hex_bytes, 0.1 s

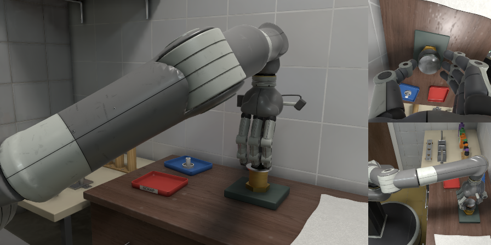R 199 250 804, 0 100 0, -45 0 -89, 61, tips 0 -44 176, 30 41 178, 0 41 178, -30 40 178. Base. Camera 369, 0 20 98, 100 -1 0

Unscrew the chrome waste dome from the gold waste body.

8098067FF80680DA0FA9C800800800800800800800800800800800800800800800
